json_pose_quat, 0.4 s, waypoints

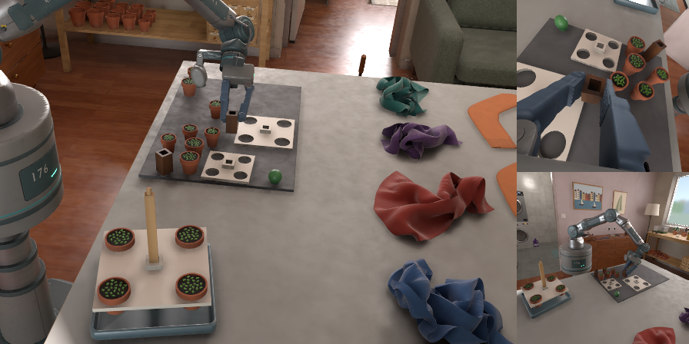R 538 294 925, 15 -73 -66, -98 -21 0, 28. Base. Camera 960 -966 1679, -21 79 -57, 96 29 5
{"arm": {"position": [0.538, 0.294, 0.925], "rotation": [0.260, 0.709, -0.573, 0.319], "gripper": 0.028}, "base": [0.000, 0.000, 0.000]}

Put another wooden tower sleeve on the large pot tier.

{"arm": {"position": [0.579, 0.158, 1.012], "rotation": [0.254, 0.724, -0.554, 0.323], "gripper": 0.017}}
